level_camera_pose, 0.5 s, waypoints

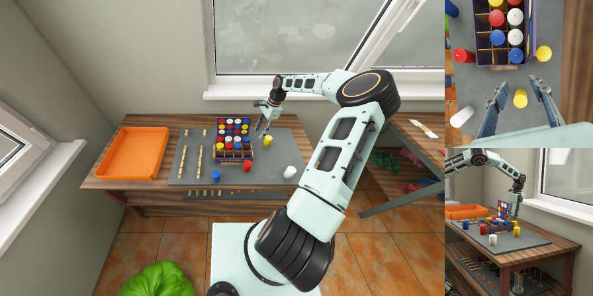R 214 603 599, -17 98 -5, -24 1 97, 55. Base. Head 0 52. Camera 736, 0 78 62, 100 0 0
R553651400483598495476501597055 B500500500 E500500

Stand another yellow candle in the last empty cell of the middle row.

R537650417488598486425500566055
